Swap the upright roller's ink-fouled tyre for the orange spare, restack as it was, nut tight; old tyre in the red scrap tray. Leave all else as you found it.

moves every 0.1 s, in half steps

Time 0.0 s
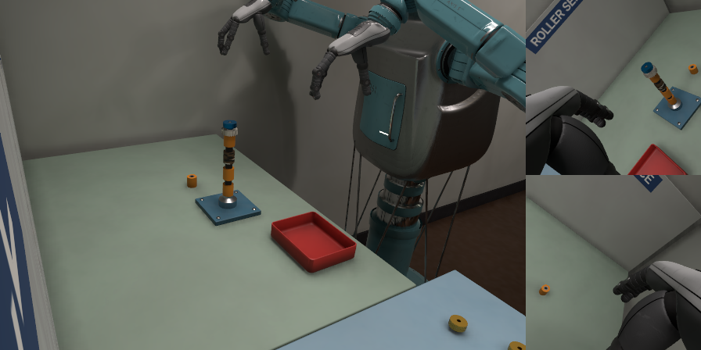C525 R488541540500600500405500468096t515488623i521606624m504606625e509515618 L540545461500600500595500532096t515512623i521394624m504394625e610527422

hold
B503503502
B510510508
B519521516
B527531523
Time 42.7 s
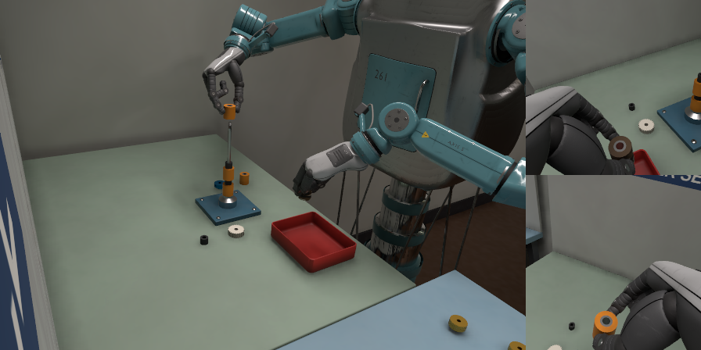C525 R482562474526587458414500448011t514529624i516564625m506545563e494539579 L526594440474587542585500552011t515472624i516437625m507455562e621563393

R502506498 L527576479
L513560490
L504536497t503486497
hold
L500502500
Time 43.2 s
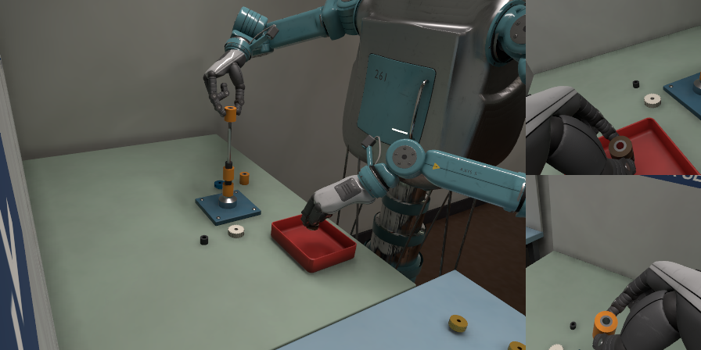C525 R483562474526587457415500448011t514529624i516564625m506545563e494539579 L530607437474587542586500552011t516472624i516437625m507455562e628564394

hold
hold
R500502500 L500516500
R500504500 L500534500e501506504
R500506500 L500542500
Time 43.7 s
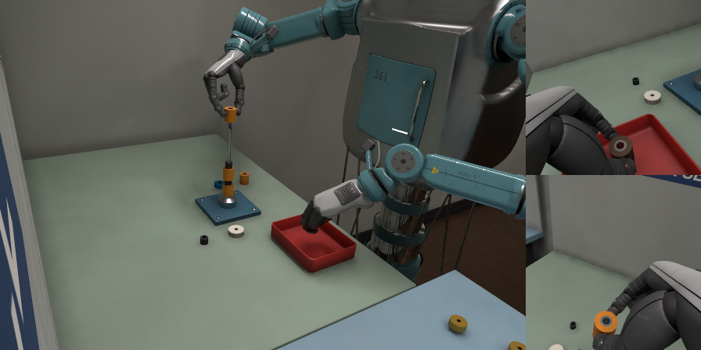C525 R483563474526587457415500448011t514529624i516564625m506545563e494540579 L530610437474587542585500552011t516472624i516437626m507455562e629565395

R500506500t502511498 L500538500t501490497i501510497
R500508502 L500532500t500497499i500504499
R500508502 L500526500t500501500i500499500
R500506500 L500514500t500501500
Lt500501500i500498500
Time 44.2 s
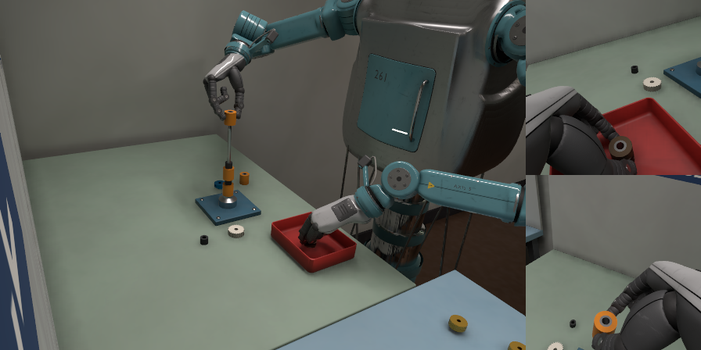C525 R483565474526587457415500448011t515529624i516564625m506545563e495540579 L530618437474587542586500552014t516474625i515435626m507455562e629567397

L500500500t500502500i500498500
L500494500t500505500i500494500m500500502
L500466500t500506500i500493500m500501506
L496436499t500504500
L480426499500498500500m500500506
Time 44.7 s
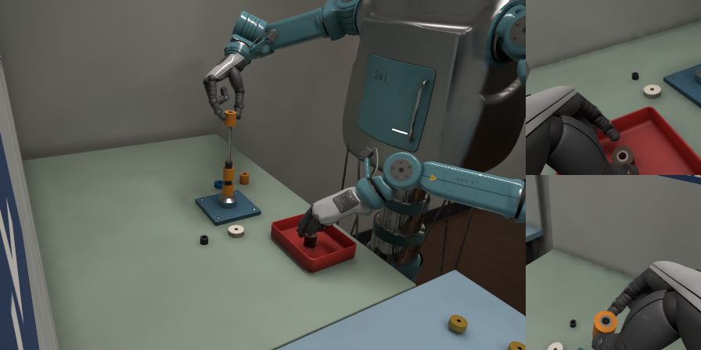C525 R483565474526587457415500448011t515529624i516564625m506545563e495540579 L530611437474587542585500552022t516479624i515428626m507456567e628566395

L458436498500496500500t500495500i500504500m500500507
L430466499500494500500t499494499i500506499m500500505e431506505
L409496498500492500500t499497500i500503500
L401510499502490500500t500497499i500503499
L399512499500490500500t501493499i501507499m500500498
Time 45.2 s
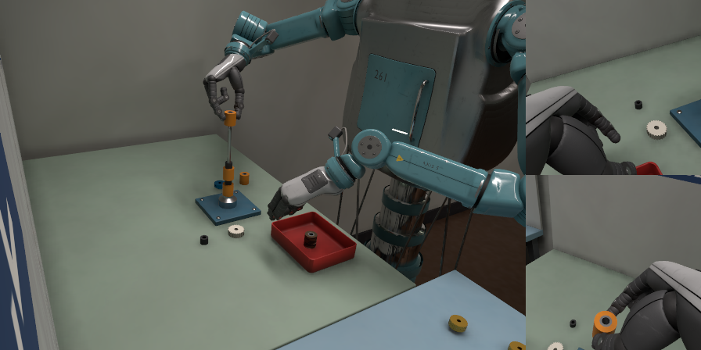C525 R483565474526587457415500448011t515529624i516564625m506545563e495540579 L511604437472587541582500557016t515475624i515432625m507457574e611568398

L399512499500490500500t500499500i500502500m500500501
L399512499500492500500t500502501i500497501
L400512497500490500500i499496501e414492539
L402514497498490502500
L412528496498492502500
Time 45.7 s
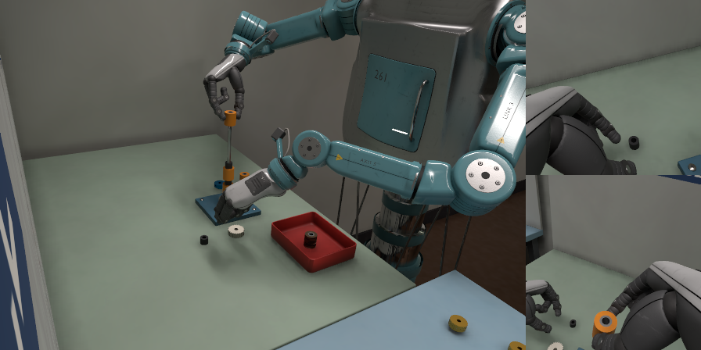C525 R483565474526587457414500448011t515529624i516564625m506545563e495540579 L484607436469587539577499563015t515474624i515432626m507457574e588567409

L428542499500492502500
L456548498
L482542500
L498528500
hold
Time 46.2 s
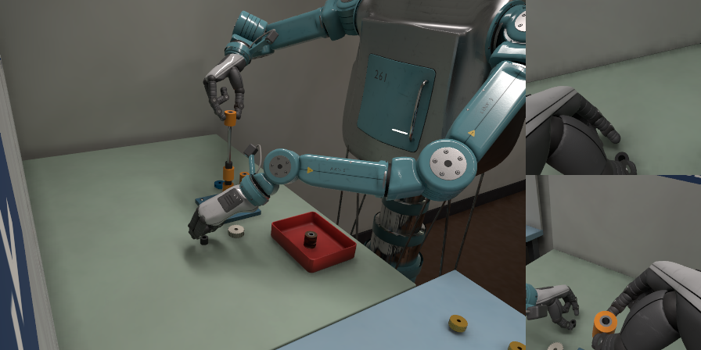C525 R483565474526587457415500448011t515529624i516564625m506545563e495540579 L474617436467587538575500566015t515474625i515432626m507457574e580567418

hold
hold
R500526500 L500508498t500496500i500504500
R500552500 L502518498t500494500i500506500
R500570500 L500522500t500494500i501507500
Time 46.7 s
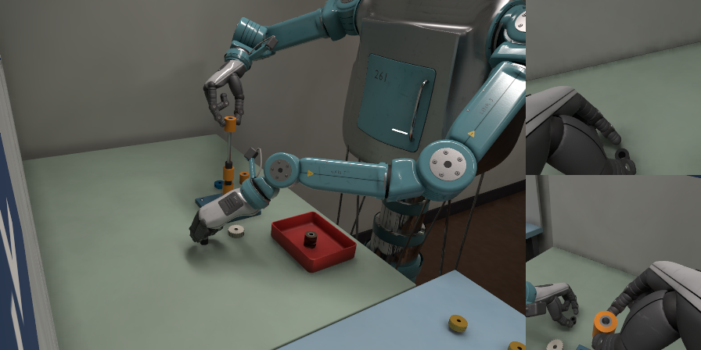C525 R483570474526587458415500448011t515529624i516564625m506545563e496543579 L474619436467587538575500566011t515471625i515435626m507457574e580568418

R500572500 L500516500t500495500i501506500
R500570500 L500510498t500499500i500502500
R500562500t502509498i501492498 Lt500495498i501506498m500500499
R500544500t500503499i500497499 Lt500491497i501510496m500500497
R500526500t500499500i500501500 Lt500487496i502513495
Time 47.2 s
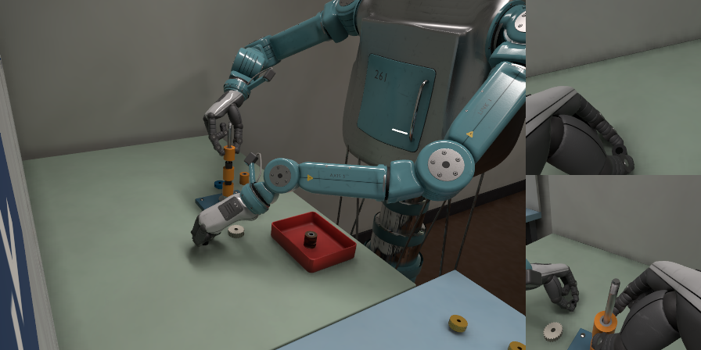C525 R483586474526587457415500448011t515529624i516565625m506545563e500549580 L474621436467586538575500566004t516468624i516441625m507456573e580568419

R500512500t500499500i500501500 Lm500500497
Rt500498500i500502500 Lt500487496i502510497m500500497
Rt500498500i500502500 L500502500m500500497
R497500504t500493500i500506500m500499502 Lm500500497
R485498524t500494500i500505500m500499505
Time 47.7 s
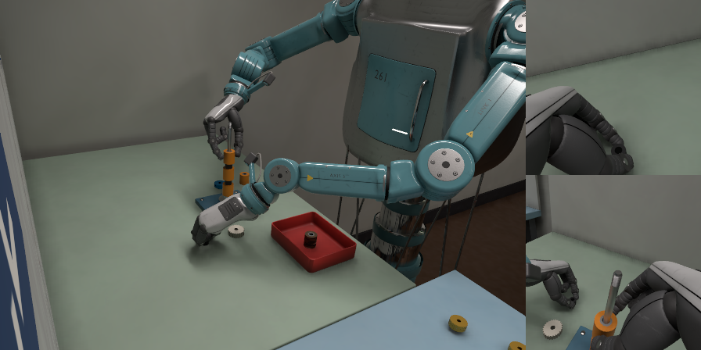C525 R482588474526587457415500448017t515525624i516569625m506545563e500550581 L474621436467586538575500566003t516467624i516441625m507456569e580568419

R471496549m500498507 Li501512496m500500497
R469504570m500499507e510458562
R477514580m500500506 Lm500500497
R505530581
R534546577i499501500 Lt500489497m500499498
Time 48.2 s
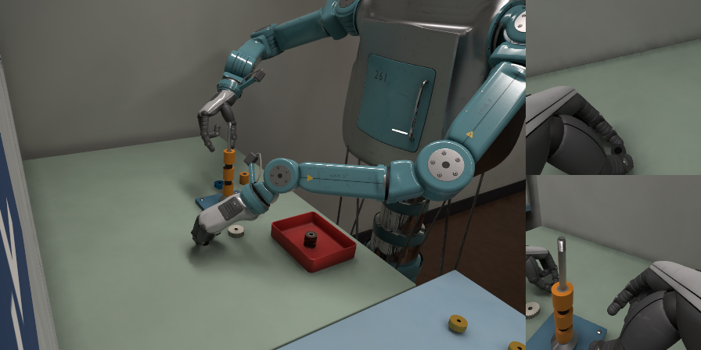C525 R478591492526587457414500448022t515521624i516572625m506543573e504541596 L474621436467586538575500566003t516467624i516441625m507456565e580568419

R549554573m500500501
R551556569m500500501
R546564561
R538570547
R520564529
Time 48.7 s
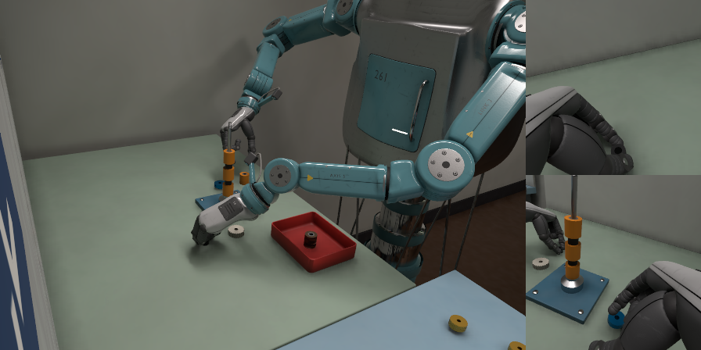C525 R490607508526587457415500448023t515521624i515573625m506543574e514538607 L474621436467586538575500566004t516467624i516441625m507455564e580568419

R509548511
R502528502
hold
hold
hold
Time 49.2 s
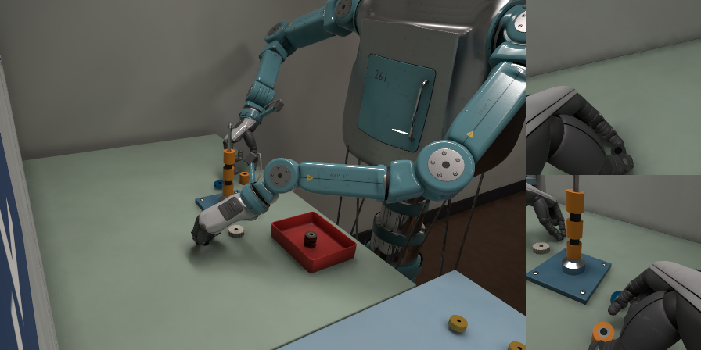C525 R491613510526587457415500448023t515521624i515573625m506543574e515541607 L474621436467586538575500566004t516467624i516441625m507455564e580568419

L500490500
L500476500
L500448502e501486478
L501426506500502500500
L502408514500504500500
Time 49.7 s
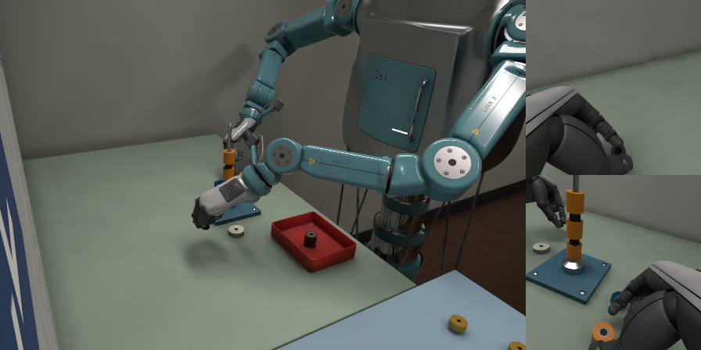C525 R491613510526587457415500448023t515521624i515573625m506543574e515541607 L475609436467587538575500566004t515467624i516441625m507455564e580566415

L505402525500506500500
L505398535500508500500
L509402541500510498500e482472484
L510404546500512498500e478468487
L510406544500512500500e475468493
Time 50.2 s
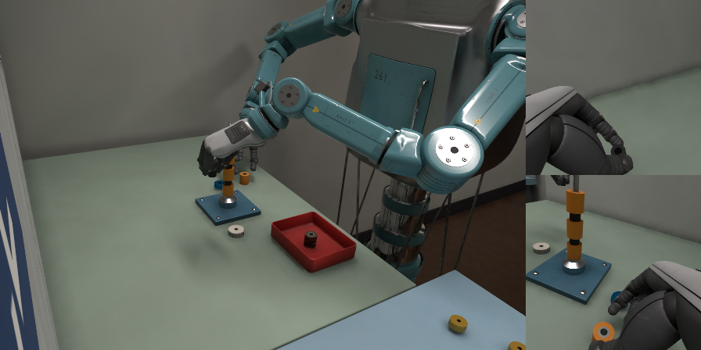C525 R491613510526587457415500448023t515521624i515573625m506543574e515541607 L477583446471587540581500559004t515467624i516441625m507455564e576560411

L510404546500512500500e472466498
L510406548500510500500e467466502
L511418554500510500500e466470510
L514436564500508500500e469476518
L517462573
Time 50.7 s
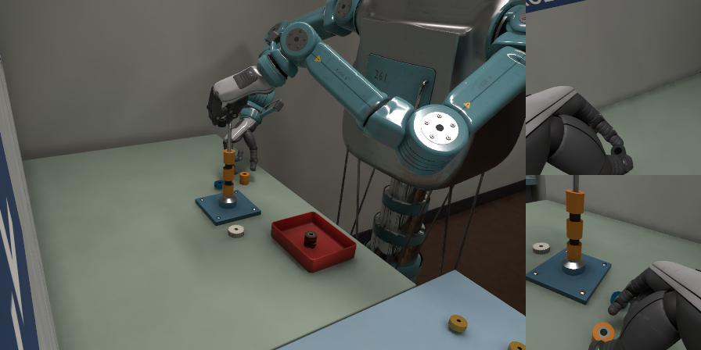C525 R491613510526587457415500448023t515521624i515573625m506543574e515541607 L480562461473587542585501552004t515467624i516441625m507455564e569552413

L518488575
L514512560
L509520541502502498500
L505518521
L501510506500500500500
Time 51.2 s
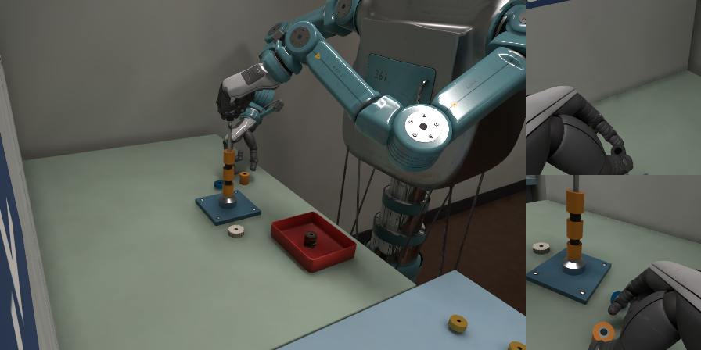C525 R491613510526587457415500448023t515521624i515573625m506543574e515541607 L483564473474587543586500552004t515467624i516441625m507455564e566554419

L500504500
hold
hold
hold
R500512500t500505500i500495500
R500524500t500511500i500490500 L498502502
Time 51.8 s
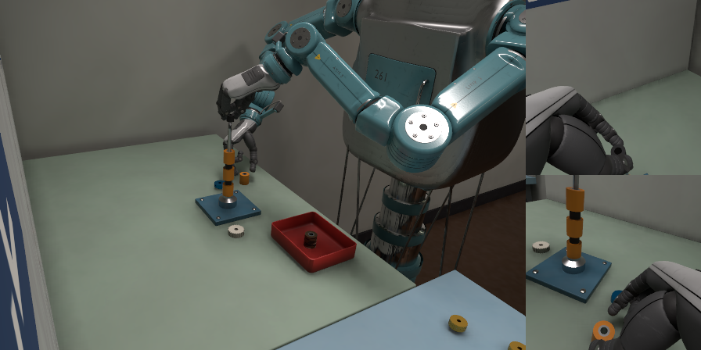C525 R491614510526587457415500448021t515522624i515572625m506543574e515542607 L483565473474587543585500552004t515467624i516441625m507455564e566554420

R500528500t500503500i500498500
R500522500t501507499i501494499m500500498 L498504502t502488496i502511496m500500499
R500514500t500502500i500496500m500500501 L500506500
Rt500503500m500500501 L500508500
Rt500501500i500499500m500500501 L500508500
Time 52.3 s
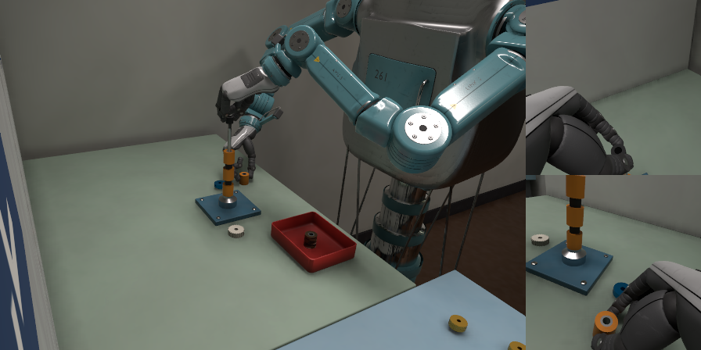C525 R491619510526587457415500448011t515528624i515566626m506543574e516545606 L483566473474587543585500552003t516466624i516441625m507455563e566555420

Rt500507498i501494498m500500498 L500508500
Rt501512496i502489496m500500497
Rm500500497
Rt501512497i502488497m500500497
Rm500500497
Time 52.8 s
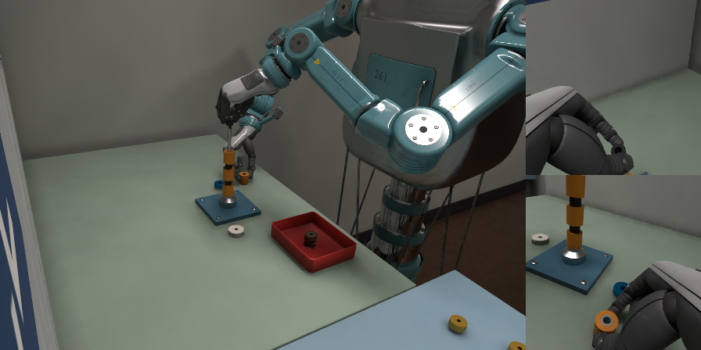C525 R491619510526587457415500448010t515530624i516565625m506543571e516545606 L483567473474587543585500552003t516466624i516441625m507455563e567555420

Rm500500497
R500494500m500500497 L500514500
R500482500 L500540500
R498462498m500500497 L500562500
R498438498 L500568500
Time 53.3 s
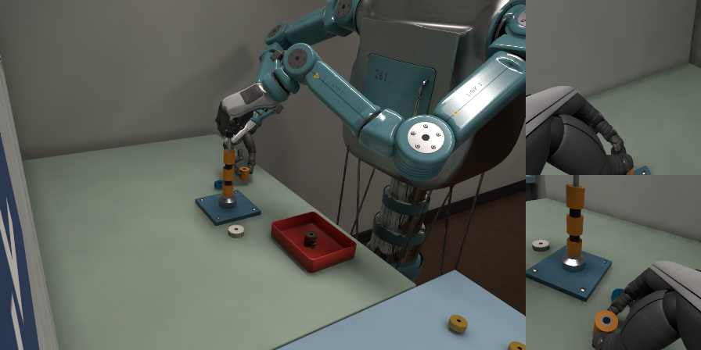C525 R491613510526587457414500448010t515530624i516565625m506543566e515542607 L483576473474587543585500552004t516467624i516441625m507455563e569558420

R497416490 L500556500t500494498i501506498e516518498
R494404481m500501498 L500536500t500499500i500499500
R494402471 L498518498t500501500
R493402463 L500508500t500501500i500499500
R491404459 L500502500t500502500i500498500
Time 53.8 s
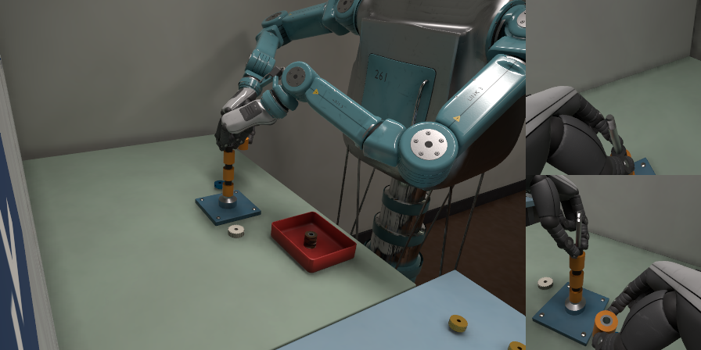C525 R490591504526587458414500448010t515530624i516565625m506544563e512533607 L483583473474587543585500552007t516469624i516440625m507455563e572561420

R490404456 Lt500502500i500497500
R490404456e468494470 L508500487t500506500i499493500m500501504
R490404456 L523496463t499505500
R488410450 L534502442m499500507
R488424440 L537514430t500501500m499500506
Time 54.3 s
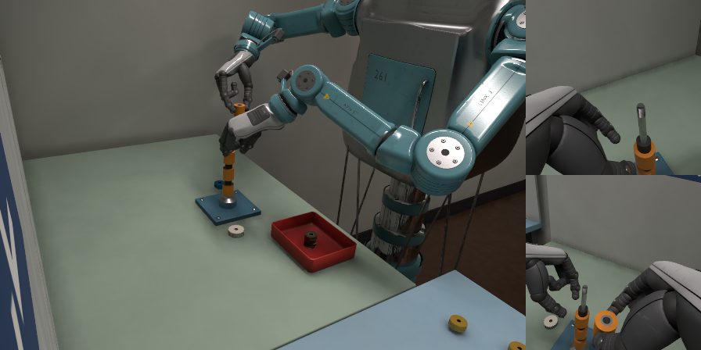C525 R487564491526587458415500448010t515530624i516565625m506544563e503533598 L488583464474587543585500552015t515474624i515432625m506456569e576562415

R485448431 L529536431t500505500i500495500m500500505
R482478425 L514562439t500510500i500490500m500501504
R483502431 L503580448m500500502e539512481
R489518448 L498588453i500495500m500500502
R492518471 L497590459
